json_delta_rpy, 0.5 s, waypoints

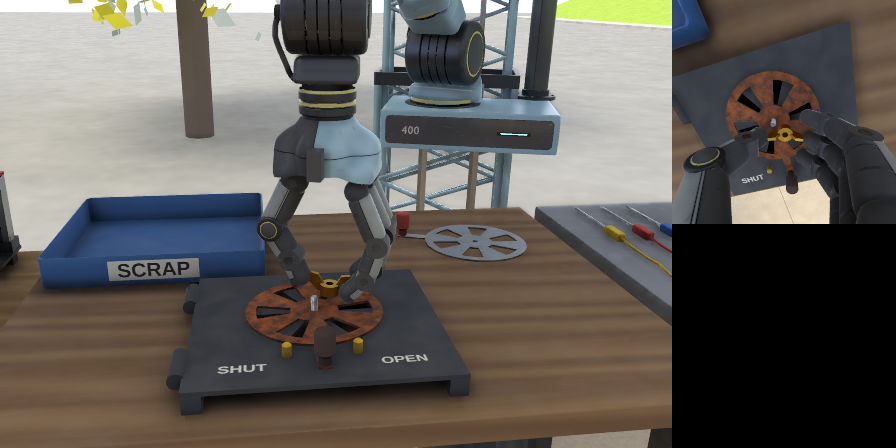R 826 -90 81, 0 1 -100, 0 100 1, 45, tips 0 -33 175, 30 29 177, 0 35 178, -30 29 177. Base. Camera 1480 49 372, -93 -18 -33, -20 98 0

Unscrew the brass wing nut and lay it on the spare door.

{"arm": {"position": {"x": 17.3, "y": 87.4, "z": -6.8}, "rotation": {"roll": -0.4, "pitch": 0.3, "yaw": -36.4}, "grip": 0.20, "thumb": {"thumb_x": 0.0, "thumb_y": 4.3, "thumb_z": -0.8}, "index": {"index_x": 0.0, "index_y": -0.1, "index_z": 0.1}, "middle": {"middle_x": 0.0, "middle_y": -7.5, "middle_z": -1.8}, "ring": {"ring_x": 0.0, "ring_y": -0.1, "ring_z": 0.1}}, "base": {"forward": 0.4, "left": 0.0, "turn_left": 0.0}}
